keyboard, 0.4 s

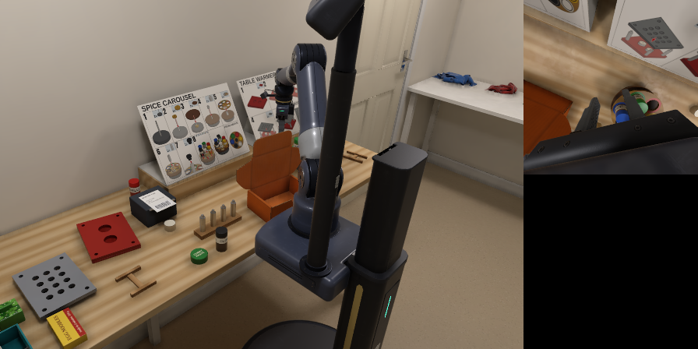R 114 723 1602, 0 100 0, 11 0 99, 44. Base. Camera 902, 2 50 86, 100 -5 0

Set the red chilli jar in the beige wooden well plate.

> a82 r5 s55 q8
